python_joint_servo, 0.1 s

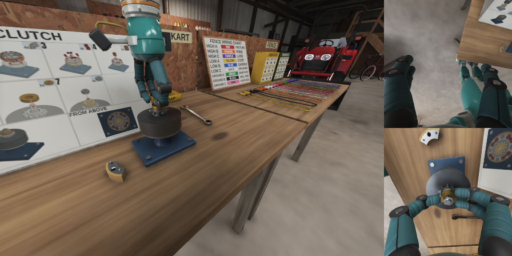R joints 85 68 -69 114 93 -87 76, 422 -207 116, 0 -1 -100, 98 -19 0, 24, tips 0 -21 130, 12 19 131, -12 20 131. L joints 131 80 -88 77 -64 115 -62, 445 356 426, 0 0 -100, 0 -100 0, 126, tips 0 75 145, 12 -74 147, -12 -74 147. Torso joints 474. Base. Head -46 30. Camera 171 -65 212, 60 -62 -50, -72 -70 0
right.servo_j([1.492, 1.189, -1.208, 1.991, 1.619, -1.525, 1.324])
right.gripper.move(0.024)
right.move_thumb(0.000, -0.021, 0.130)
right.move_index(0.012, 0.019, 0.131)
right.move_middle(-0.012, 0.020, 0.131)
left.servo_j([2.283, 1.388, -1.532, 1.336, -1.121, 2.002, -1.076])
left.gripper.move(0.126)
left.move_thumb(0.000, 0.075, 0.145)
left.move_index(0.012, -0.074, 0.147)
left.move_middle(-0.012, -0.074, 0.147)
torso.move(0.474)
base.move(0.000, 0.000, 0.000)
head.move(-0.801, 0.519)

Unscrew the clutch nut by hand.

right.servo_j([1.494, 1.191, -1.210, 1.987, 1.618, -1.520, 1.807])
right.move_thumb(0.000, -0.022, 0.130)
right.move_index(0.012, 0.019, 0.130)
left.servo_j([2.284, 1.389, -1.532, 1.337, -1.121, 2.002, -1.075])
